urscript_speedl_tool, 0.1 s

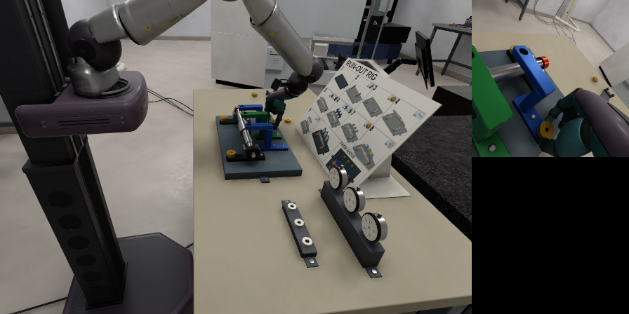R 150 418 885, 0 100 -1, -54 1 84, 11, tips 13 29 125, 18 64 125, 7 44 75, -9 40 68, -20 39 62. Base. Camera 1331, 2 55 84, 100 -4 0

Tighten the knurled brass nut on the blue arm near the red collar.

speedl(in_tool([0.000, 0.000, 0.000, 0.00, 0.00, 0.00]), a=5)
rq_move(255)
set_thumb([-0.020, -0.107, 0.030])
set_index([-0.013, 0.105, 0.029])
set_middle([0.000, 0.000, 0.000])
set_ring([0.000, 0.000, 0.000])
set_little([0.000, 0.000, 0.000])
set_base([0.000, 0.000, 0.00])
